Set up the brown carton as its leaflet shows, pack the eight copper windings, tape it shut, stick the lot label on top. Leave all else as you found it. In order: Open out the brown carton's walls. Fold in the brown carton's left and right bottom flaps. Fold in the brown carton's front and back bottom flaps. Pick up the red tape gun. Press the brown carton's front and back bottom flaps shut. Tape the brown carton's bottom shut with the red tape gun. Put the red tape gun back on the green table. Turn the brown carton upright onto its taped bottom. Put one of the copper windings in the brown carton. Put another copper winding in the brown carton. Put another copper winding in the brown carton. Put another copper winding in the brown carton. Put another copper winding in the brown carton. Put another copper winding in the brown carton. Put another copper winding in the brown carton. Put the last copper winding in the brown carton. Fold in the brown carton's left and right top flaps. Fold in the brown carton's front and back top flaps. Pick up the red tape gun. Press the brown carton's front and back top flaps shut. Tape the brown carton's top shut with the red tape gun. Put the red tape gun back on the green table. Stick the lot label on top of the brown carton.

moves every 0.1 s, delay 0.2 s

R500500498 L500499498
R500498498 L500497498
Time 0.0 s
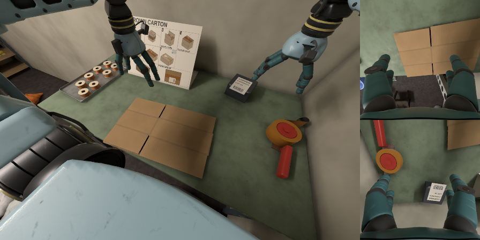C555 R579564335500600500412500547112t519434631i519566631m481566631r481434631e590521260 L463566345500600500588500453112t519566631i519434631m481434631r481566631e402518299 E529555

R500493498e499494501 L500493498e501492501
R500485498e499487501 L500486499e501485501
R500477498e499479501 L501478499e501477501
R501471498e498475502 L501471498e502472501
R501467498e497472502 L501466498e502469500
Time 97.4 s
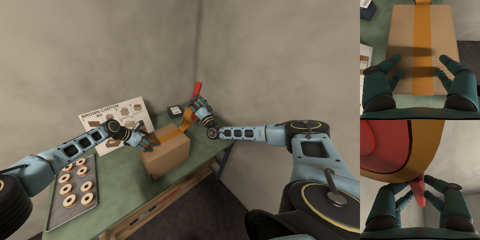C539 R519583402458461582423468445015t519482631i519513629m481514629r481483632e593567313 L458625360552576538558500419074t519545631i519455631m481455631r481545631e415565266 E473538

R473489481513499482500
R472491480513499482500t500528485i499465478m499462475r499540472
R470493479512500483500
R469494479511500486500
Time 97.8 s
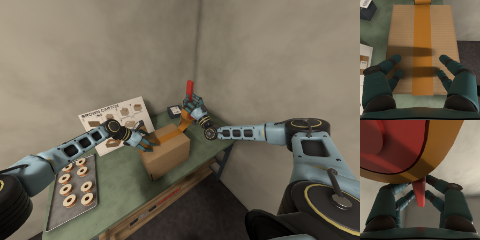C539 R509579395448459575419496442015t519484630i519515630m481515630r481484631e592566314 L458625360552576538558500419074t519545631i519455631m481455631r481545631e415565266 E473538

R468496477508500490500 Lm500501500
R467498477505499493500
R466499476504499494500
R465501476503499495500e486503509
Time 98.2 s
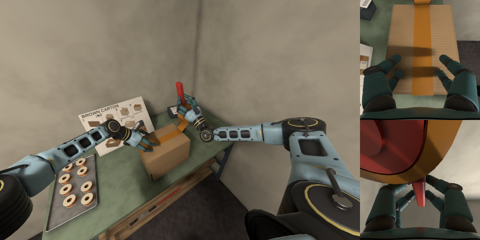C539 R499577388443459571419513443015t519484631i519515630m481516630r481485631e590566316 L458625360552576538558500419074t519545631i519455631m481455631r481545631e415565266 E473538

R466501476503500495500e484502510
R466501477503500496500
R466500476503500496500
R468500478502500496500
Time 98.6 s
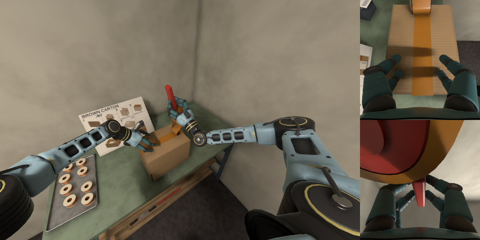C539 R487578380440460569420520443015t519484630i519515630m481516630r481485631e585567319 L458626361553576538558500419074t519545631i519455631m481455631r481545631e415565267 E473538

R477500483
hold
Lr500501500
hold
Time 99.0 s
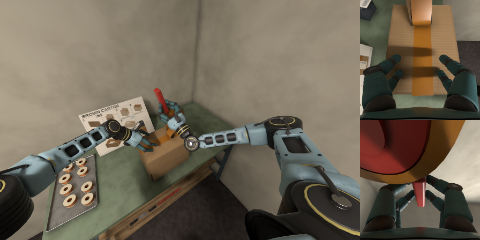C539 R480578375439460569421524444015t519484630i519515630m481516630r481485631e581569321 L458626361553576538558500419074t519545631i519455631m481455631r481545631e416565267 E473538

hold
R496500498501500499500 L485484489502503503500t500488500i500512500m500512500r500489500e482485493
R494500496e498502501 L471463478504507507500r500488500e466468483
R492500494501500498500e495499502 L459444468506511510500t500488500i500512500m500512500r500488500e455456471
R492500492501500498500 L456439459506514511500t500488500i500512500m500512500r500488500e455455466
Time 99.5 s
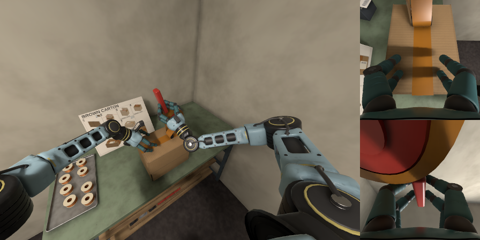C539 R479578374439460568421524444015t519484630i519515630m481516630r481485631e580569320 L456624359552577537557502418065t519540631i519459631m481459631r481542631e410561264 E473538

R493500492501500498500 L457443452507517513500t500488500i500512500m500512500r500488500
R494500493501500498500 L459448447508519515500t500488500i500512500m500512500r500488500
R494500494501500498500 L461454442509521517500t500487500i500512500m500512500r500487500
R493500494 L461459438509522517500t500492500i500512500m500512500r500487500e466474443
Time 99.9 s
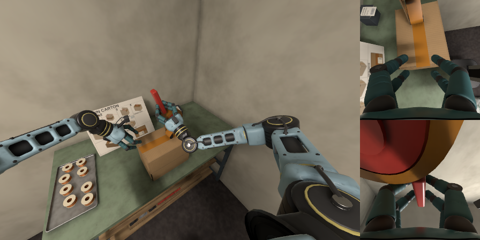C539 R477578372438461568422527444015t519484630i519515630m481516630r481485631e580569321 L442605346546581536542516411036t519525631i519473631m481473631r481528631e396546250 E473538

R493500494501500498500 L462463435509523518500t500494500i500506500m500506500r500494500
R493500494 L462464433508523518500t500496500i500506500m500506500r500494500
R493501494501500498500 L463465433508523519500t500494498i500507497m500507497r500493497
R492501493 L464466436508522519500t500499500i500501500m500501500r500498500
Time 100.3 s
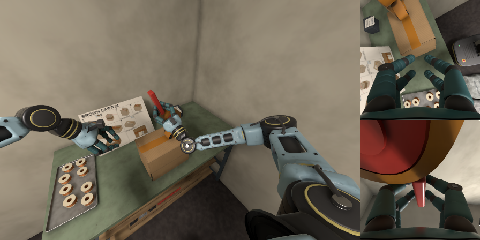C539 R475578371437461567422529445015t519484630i519515630m481516630r481485631e579569322 L429592326538585536515533407015t519515631i519484631m481484631r481516631e385539230 E473538

R482501486501500498500 L469470447508521517500i500501500m500501500r500499500
R471501478502500498500 L473474458508520516500e494501458
R461501472502500498500 L477477468507519515500e497500468
R458501470502500498500 L478478471507518515500
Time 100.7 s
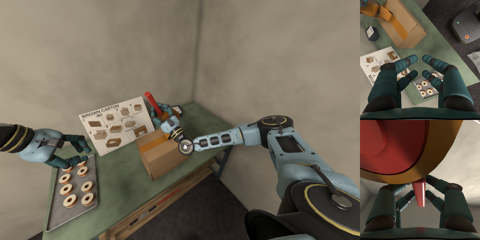C539 R471579368436461567423532445015t519484630i519515630m481516630r481485631e575571324 L418581307529588537484543411010t519513631i519487631m481487631r481513631e380539211 E473538

R457501469501499497500e462508508 L479478472507518515500
R458501468501499497500e461508506 L480479472507518515500
R459501468501500497500e459509504 L480478471508518515500
R459501468501500498500e458509502 L481478472508518515500
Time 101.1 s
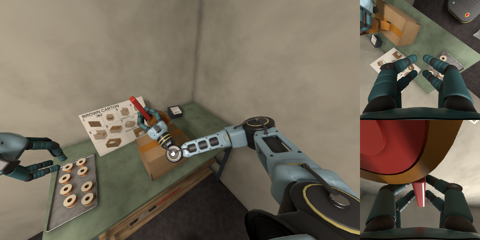C539 R457579358435462566424535446015t519484630i519515630m481516630r481485631e563574326 L410574297522589540459546421010t519513631i519487631m481487631r481513631e380540201 E473538

R458502468502500498500 L480478472508517515500
R459504469502499496500 L483480475507517515500
R462511471507500490500 L499484492507516514500
R465519474511500483500 L518489512506515513500
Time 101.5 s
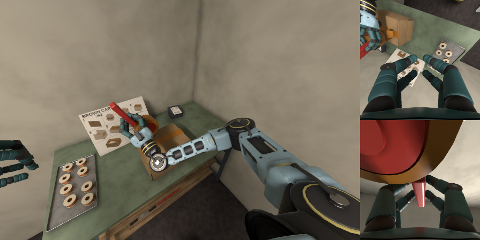C539 R442579348434462565425539447015t519484630i519515630m481516630r481485631e548577326 L403567289515588545437544436010t519513631i519487631m481487631r481513631e380544192 E473538

R468525476514500479500e471500496 L534494528505513512500
R470528478515499477500i500465479r500539471e472497496 L540496536505512511500
R470530478516499476500e472497495 L542496537506512510500
R469529476516500476500e471497494 L541496536507513510500e506477536
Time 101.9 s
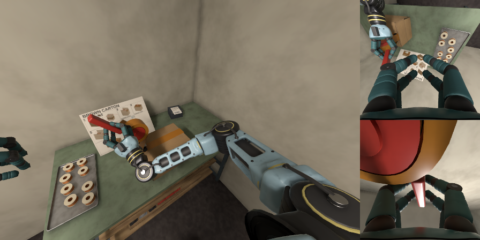C538 R430585339428466560434559454015t519483631i519515630m481516630r481485631e538578325 L408563293510587549421537451010t519513631i519487631m481487631r481513631e381539199 E473538

R468528475516500476500 L540495534507513510500e508478536
R470525475515500478500 L541496535507512509500e511478540
R479517482510500484500 L545502542505509506500e516479551
L551511552e522481561
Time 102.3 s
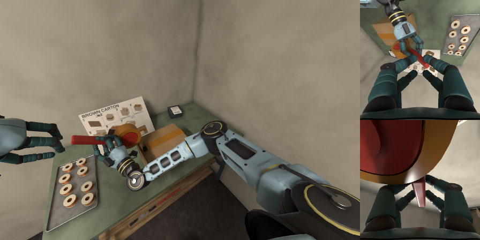C539 R418596331419477554455583468015t519484630i519515630m481516630r481485630e528577322 L421562305507585553411529465010t519513631i519487631m481487631r481513631e383531211 E473538

Ri500463477m500460473r500538472 L556517559e530484569
R503499501500500499500 L558519563
Rt500524487i500460474m500459472r500537473 L558520563
Rt499522489i500458473r500536475 L557520561
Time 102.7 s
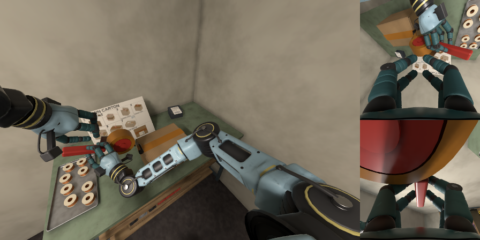C539 R414599327417482553464590474015t519487630i519518631m481517631r481486630e526577321 L435565320507584554408526471010t519513631i519487631m481487631r481513631e389526227 E473538

L556523559e552507562
L554529556
L548542550
L540556541
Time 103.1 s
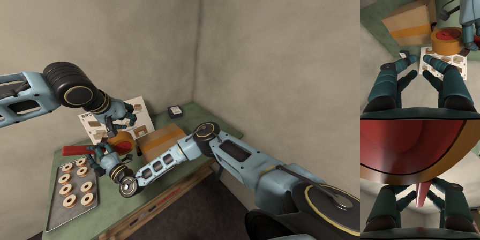C539 R414599327417482553463589474015t519488629i519519632m481518631r481487629e526577320 L455573343507584554408526471010t519513631i519487631m481487631r481513631e408527254 E473538

L529570528e531535530
R500499499 L520578517e524536523
L513582509
L511582505
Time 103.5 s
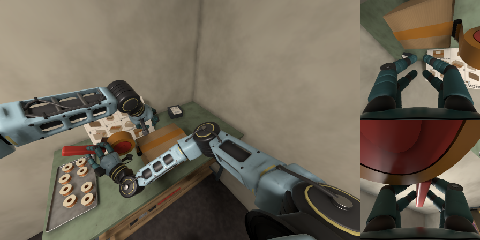C539 R414599327417482553463589473015t519488629i519519632m481518631r481487629e525577320 L467593357507584554408526471010t519513631i519487631m481487631r481513631e420538265 E473538

Rt500521490i500457472m500458471r500535476 L510575503
L508563502e516535509
L505540501
L502520499
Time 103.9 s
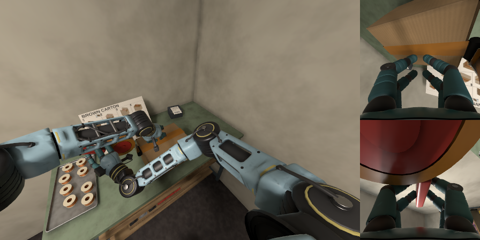C539 R414599327417482553463589473015t519488629i519519632m481518631r481487629e525577320 L471619360507583555408526472010t519513631i519487631m481487631r481513631e426551270 E473538

L500506498
hold
hold
Lt501504502
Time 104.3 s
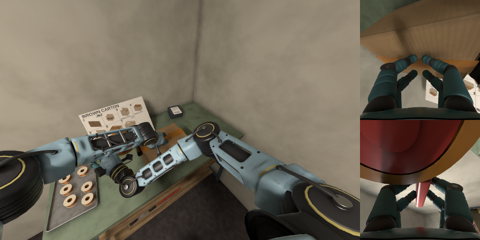C539 R414599327417482553463589474015t519488629i519519632m481518631r481487629e525577321 L472626361507583555408527472007t518510630i519487631m481487631r481513631e427553272 E473538

R500501500502500498500 Lt501505502
R499505498504500495500i500457471m500458470r500535477 Lt501506502
R497510497505500493500 Lt502506503
R496512496506500491500 Lt502507503
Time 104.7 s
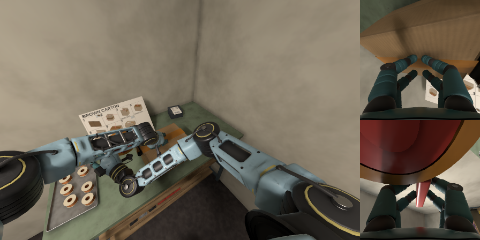C539 R414600327417482553464590474015t519488629i519519632m481518631r481487629e525577321 L472626361507583555408526472007t518510630i519487631m481487631r481513631e427553271 E473538

R497511497506500491500
R499509499506500491500 Lt502508503
R502506501506500491500t500520490i500457470m500457469
R503505502506500491500 Lt502509503
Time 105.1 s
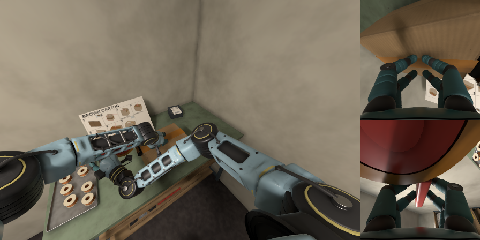C539 R413604326416486552471594479015t519489629i519520632m481518631r481487629e524577320 L472625361507583555408527472007t518510630i519487631m481487631r481513631e428553272 E473538

R504506502506500492500
R504508502t499518492 Lt501510503
R504511502 Lt501511504
R503513502 L499504499500499501500
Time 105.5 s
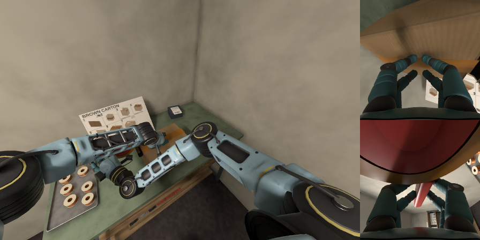C539 R412606326415489551478596484015t519490628i519521632m481518631r481487629e524576320 L473625361507583555408527472007t519510630i519487631m481487631r481513631e428553272 E473538

R503514502 Lt501512504
R503514502 Lt501513504
R503514501
R503513502t499517492i500454469r500535478 Lt501514504
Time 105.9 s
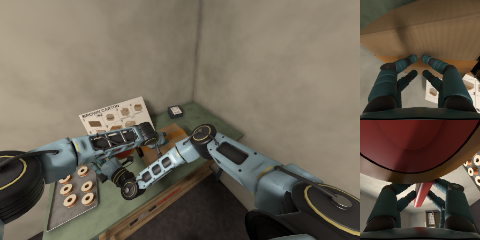C539 R412610326414489551479596484015t519490629i519521632m481518631r481487629e523578320 L473625361507583556408527472007t519510630i519487631m481487631r481513631e428553272 E473538

R503511502
Lt501515504
hold
Lt501516504
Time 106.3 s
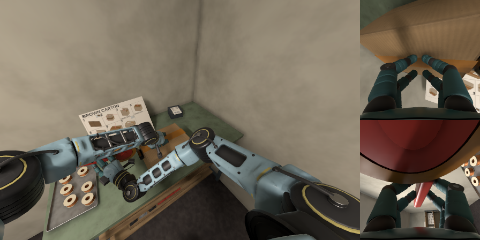C539 R412614326414489550479596484015t519490629i519521632m481518631r481487629e522581318 L473625361507583556408527472007t519510630i519487631m481487631r481513631e428553272 E473538

hold
Lt501516504
R501500501501501498500 Lt501523503i500494500m500494500r500506500
R493500495498501503500 Lt501537500i500482500m500482500r500518500
R485500489494501508500t499516493i500454468m500457468r500534479 L497501499t501549497i500471500m500471500r500529500
R484499488494501508500 L494481496t501564490i500463500m500463500r500537500
